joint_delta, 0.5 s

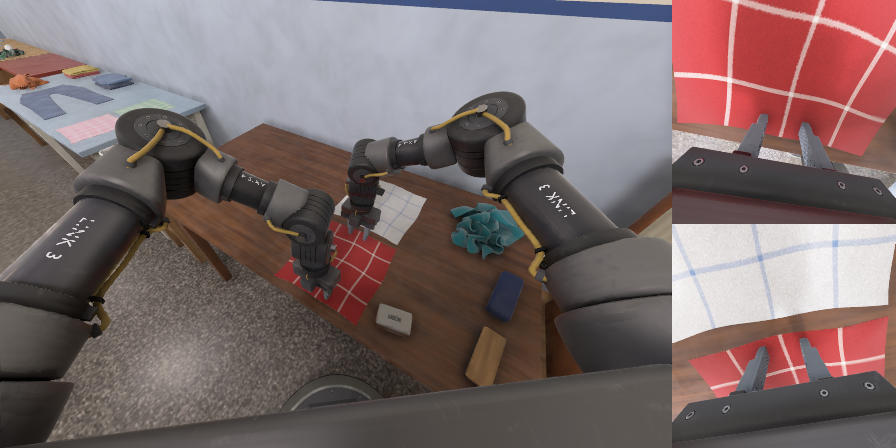R joints 97 8 -126 77 -57 14 19, 586 -128 133, 0 0 -100, -61 -80 0, 44. L joints 96 -3 -117 108 -62 -2 162, 401 12 133, 0 0 -100, -60 -80 0, 44. Torso joints 680. Base. Head -6 49. Camera 127 -8 713, 66 -7 -75, -10 -100 0

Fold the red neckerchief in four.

R498499499497501500499495 L498500499498501499498494
